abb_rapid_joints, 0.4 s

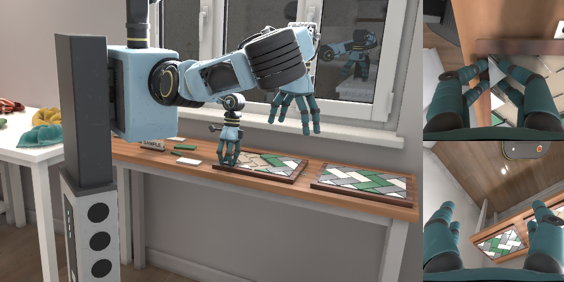R joints -10 106 29 126 113 -95 -48, 353 -312 274, 0 0 -100, 0 100 0, 112, tips 19 -66 131, 19 66 131, -19 66 131, -19 -66 131. L joints 84 32 -105 97 -89 72 94, 432 87 32, -12 -8 -99, 85 50 -14, 15, tips 19 15 131, 19 -16 130, -19 -15 131, -19 15 131. Torso joints 688. Base. Camera -346 -1018 506, 51 81 -28, 85 -53 3
T_ROB_R: MoveAbsJ [-9.9,105.9,28.5,126.0,113.4,-94.8,-47.6], vmax, fine, tool0;
T_ROB_R: g_MoveTo 111.7;
T_ROB_R: Set_thumb [18.6,-65.9,131.1];
T_ROB_R: Set_index [18.6,65.7,131.2];
T_ROB_R: Set_middle [-18.6,65.7,131.2];
T_ROB_R: Set_ring [-18.6,-65.8,131.2];
T_ROB_L: MoveAbsJ [84.2,32.2,-104.8,96.9,-88.9,71.8,94.3], vmax, fine, tool0;
T_ROB_L: g_MoveTo 14.5;
T_ROB_L: Set_thumb [18.6,14.8,130.6];
T_ROB_L: Set_index [18.6,-15.9,130.4];
T_ROB_L: Set_middle [-18.6,-14.5,131.3];
T_ROB_L: Set_ring [-18.6,14.8,131.2];
Set_torso [687.9];
Set_base [0.0,0.0,0.0];

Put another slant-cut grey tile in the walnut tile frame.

T_ROB_R: Set_thumb [18.6,-65.8,131.2];
T_ROB_R: Set_ring [-18.6,-65.7,131.2];
T_ROB_L: MoveAbsJ [84.4,32.3,-104.7,97.0,-88.7,72.0,94.3], vmax, fine, tool0;
T_ROB_L: g_MoveTo 18.4;
T_ROB_L: Set_thumb [18.5,16.5,130.7];
T_ROB_L: Set_index [18.6,-16.6,131.5];
T_ROB_L: Set_middle [-18.6,-17.5,131.3];
T_ROB_L: Set_ring [-18.6,17.2,131.1];
